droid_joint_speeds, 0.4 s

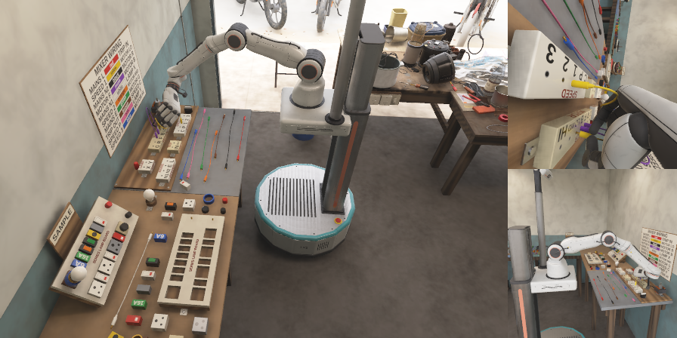R joints 11 69 62 -85 -91 12, 797 109 70, 62 55 -55, -64 76 3, 0, tips 23 53 155, 26 77 158, 9 64 89, -15 61 80, -32 59 72. Torso joints 584. Base. Camera 201 1439 1132, 6 -70 -71, -100 -8 0

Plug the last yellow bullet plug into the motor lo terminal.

[0.00, 0.07, -0.05, 0.00, 0.00, -0.02, 1.00, 0.003, 0.018, -0.014, 0.005, -0.015, -0.015, 0.000, 0.002, -0.001, 0.000, 0.000, 0.000, 0.000, 0.000, 0.000, 0.000, 0.000, 0.000, 0.000]
